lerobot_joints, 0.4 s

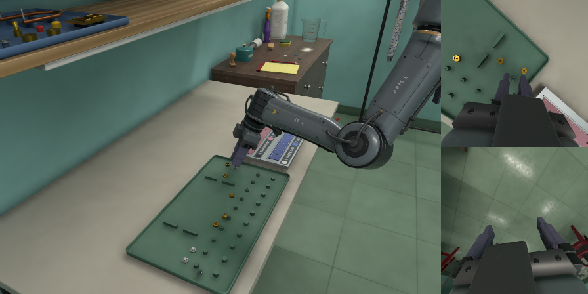R joints 17 1 3 84 -1 -101 -2, 527 -269 76, 0 0 -100, 0 -100 0, 94. L joints -11 26 29 93 -50 -78 108, 345 589 44, 6 37 -93, 99 -16 0, 23. Torso joints 510. Base. Camera -503 835 627, 83 -19 -52, -23 -97 -1
{"right_j1.pos": 16.6, "right_j2.pos": 0.6, "right_j3.pos": 2.9, "right_j4.pos": 84.2, "right_j5.pos": -1.3, "right_j6.pos": -100.9, "right_j7.pos": -1.7, "right_grip.pos": 100, "left_j1.pos": -11.0, "left_j2.pos": 25.6, "left_j3.pos": 29.1, "left_j4.pos": 93.0, "left_j5.pos": -50.4, "left_j6.pos": -78.2, "left_j7.pos": 107.5, "left_grip.pos": 24, "t1.pos": 510.5, "forward.pos": 0.0, "left.pos": 0.0, "turn_left.pos": 0.0}

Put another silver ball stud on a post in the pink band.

{"right_j1.pos": 16.6, "right_j2.pos": 0.6, "right_j3.pos": 2.9, "right_j4.pos": 84.2, "right_j5.pos": -1.3, "right_j6.pos": -100.8, "right_j7.pos": -1.6, "right_grip.pos": 100, "left_j1.pos": -19.9, "left_j2.pos": 45.0, "left_j3.pos": 3.3, "left_j4.pos": 97.9, "left_j5.pos": -24.0, "left_j6.pos": -75.5, "left_j7.pos": 117.7, "left_grip.pos": 24, "t1.pos": 510.4, "forward.pos": 0.0, "left.pos": 0.0, "turn_left.pos": 0.0}
